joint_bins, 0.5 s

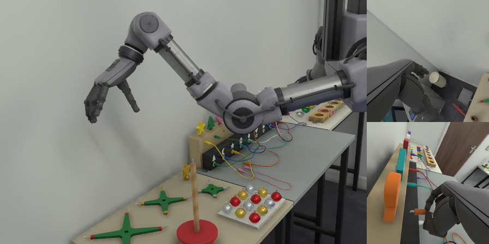R joints -5 47 82 19 -104 148, 288 -681 113, 13 -18 -98, -87 -49 -3, 0, tips 14 37 108, 21 51 110, 5 44 67, -12 41 60, -27 39 54. L joints 69 2 73 158 109 -166, 694 237 497, -6 9 -99, -86 -51 1, 96, tips 15 12 123, 26 -105 124, 5 -106 125, -16 -106 122, -40 -102 103. Torso joints 519. Base. Camera 413 1183 806, 10 -94 -34, -99 -9 -6

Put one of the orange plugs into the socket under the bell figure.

136 123 117 122 130 123 1 128 128 128 128 128 128 128 128 128 128 129 128 128 128 128 128 128 128 128 128 128 255 128 128 128 128 128 128 128 128 128 128 128 128 128 128 128 128 128 128 128
